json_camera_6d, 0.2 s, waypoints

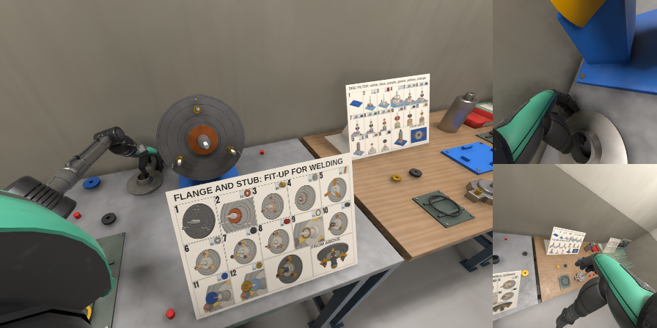R 335 -198 180, 1 76 65, 43 -59 68, 96, tips 15 -12 123, 21 106 124, 4 106 125, -13 107 122, -28 104 102. L -360 33 819, -4 83 56, -39 51 -77, 39, tips 15 -18 124, 24 -72 125, 6 -72 125, -10 -42 56, -22 -42 51. Base. Head 26 39. Camera 565, -1 -76 -65
{"right": {"position": [0.335, -0.198, 0.180], "rotation": [-0.902, -0.274, 0.335, 0.432, -0.590, 0.682], "gripper": 0.096, "thumb": [0.015, -0.012, 0.123], "index": [0.021, 0.106, 0.124], "middle": [0.004, 0.106, 0.125], "ring": [-0.013, 0.107, 0.122], "little": [-0.028, 0.104, 0.102]}, "left": {"position": [-0.360, 0.033, 0.819], "rotation": [0.918, 0.250, -0.308, -0.395, 0.505, -0.768], "gripper": 0.039, "thumb": [0.015, -0.018, 0.124], "index": [0.024, -0.072, 0.125], "middle": [0.006, -0.072, 0.125], "ring": [-0.010, -0.042, 0.056], "little": [-0.022, -0.042, 0.051]}, "base": [0.000, 0.000, 0.000], "head": [0.447, 0.684]}

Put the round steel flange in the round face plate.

{"right": {"position": [0.335, -0.198, 0.180], "rotation": [-0.902, -0.273, 0.335, 0.432, -0.590, 0.682], "gripper": 0.096, "thumb": [0.015, -0.012, 0.123], "index": [0.021, 0.106, 0.124], "middle": [0.004, 0.106, 0.125], "ring": [-0.013, 0.107, 0.122], "little": [-0.028, 0.104, 0.102]}, "left": {"position": [-0.361, 0.030, 0.816], "rotation": [0.918, 0.254, -0.304, -0.395, 0.534, -0.747], "gripper": 0.024, "thumb": [0.019, -0.057, 0.111], "index": [0.022, -0.051, 0.119], "middle": [0.005, -0.052, 0.118], "ring": [-0.011, -0.042, 0.056], "little": [-0.022, -0.042, 0.050]}, "base": [0.000, 0.000, 0.000], "head": [0.446, 0.684]}
